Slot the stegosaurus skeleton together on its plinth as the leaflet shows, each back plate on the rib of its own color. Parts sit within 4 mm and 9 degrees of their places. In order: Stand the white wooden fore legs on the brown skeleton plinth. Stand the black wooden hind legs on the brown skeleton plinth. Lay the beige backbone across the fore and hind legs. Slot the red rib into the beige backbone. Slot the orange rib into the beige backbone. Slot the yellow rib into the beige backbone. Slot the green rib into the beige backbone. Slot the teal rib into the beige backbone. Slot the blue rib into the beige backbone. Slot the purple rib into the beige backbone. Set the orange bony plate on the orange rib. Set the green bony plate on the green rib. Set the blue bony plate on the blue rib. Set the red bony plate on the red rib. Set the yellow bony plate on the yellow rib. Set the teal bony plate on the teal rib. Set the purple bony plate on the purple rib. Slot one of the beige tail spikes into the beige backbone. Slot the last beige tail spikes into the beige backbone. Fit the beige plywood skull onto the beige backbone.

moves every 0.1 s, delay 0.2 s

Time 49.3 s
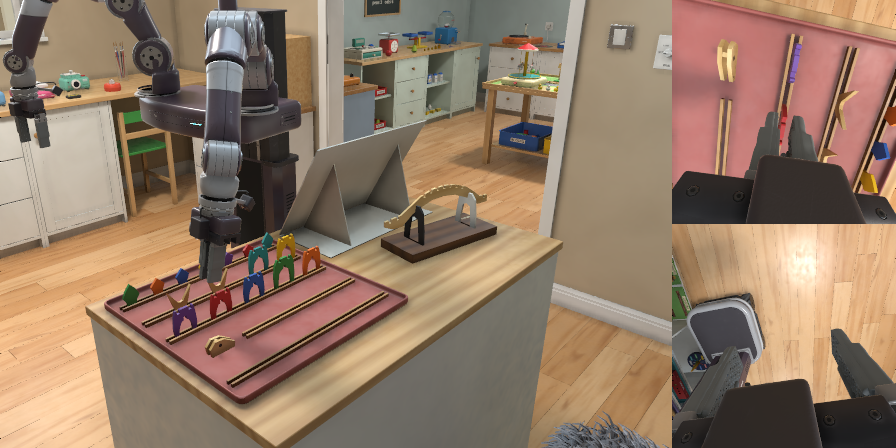C522 R283611681500600500420500560094e321496687 L437633510486598485428500569013e447525566

L501506501
hold
hold
hold
hold
L501499501
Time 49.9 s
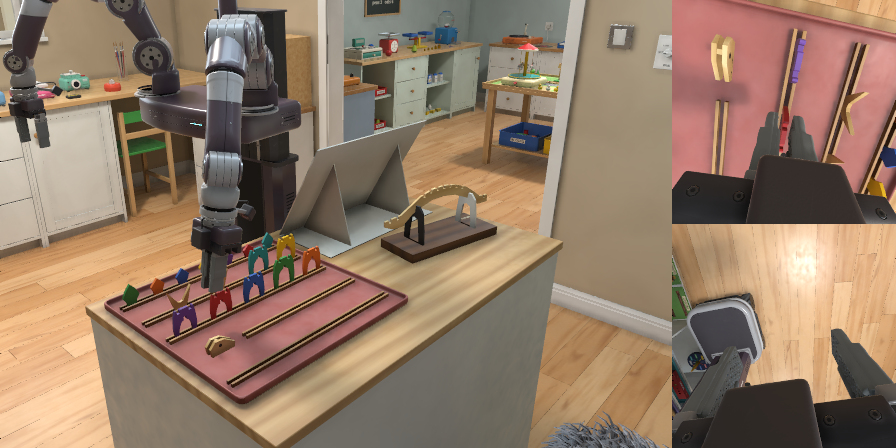C522 R283611681500600500420500560094e321496687 L437637511486598485428500569013e446529565

hold
L501499502
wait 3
L498504501
L496510501499500501500
L497513501
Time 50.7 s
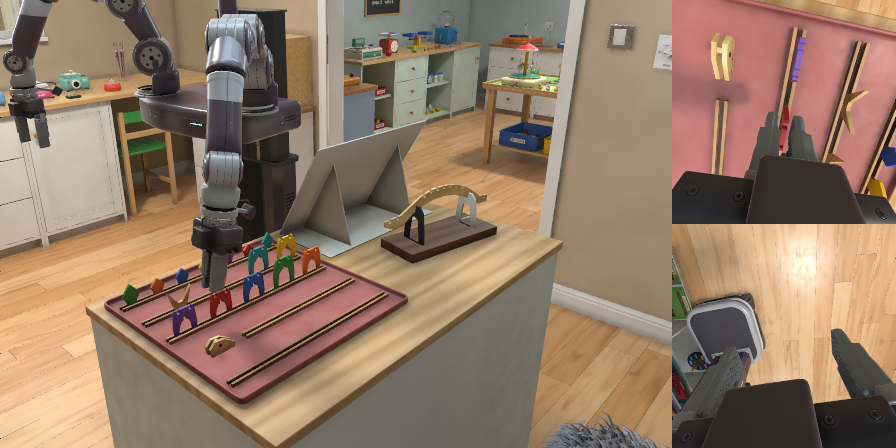C522 R283611681500600500420500560094e321496687 L437637511486598485428500569013e447528565

L500513501
L501512501
L500510500
L500505501
hold
